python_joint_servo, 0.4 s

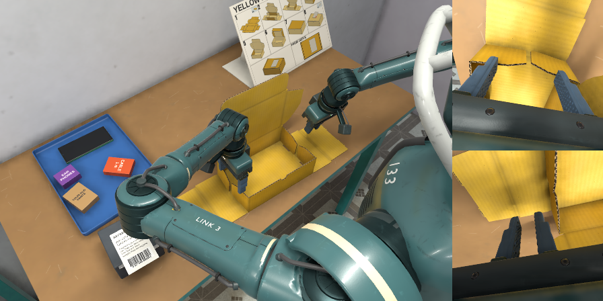R joints 81 47 -101 112 63 -71 71, 459 -183 105, 27 0 -96, 0 100 0, 20. L joints 81 29 -101 94 81 -74 -23, 455 101 81, 0 -1 -100, 100 0 0, 80. Torso joints 480. Base. Camera 3 415 879, 52 -34 -78, -55 -83 -1
right.servo_j([1.420, 0.819, -1.758, 1.952, 1.095, -1.242, 1.245])
right.gripper.move(0.020)
left.servo_j([1.415, 0.509, -1.768, 1.645, 1.415, -1.298, -0.399])
left.gripper.move(0.080)
torso.move(0.480)
base.move(0.000, 0.000, 0.000)

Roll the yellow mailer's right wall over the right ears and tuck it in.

right.servo_j([1.407, 0.956, -1.773, 1.743, 1.367, -1.216, 0.833])
left.servo_j([1.395, 0.499, -1.779, 1.617, 1.408, -1.283, -0.411])
torso.move(0.479)
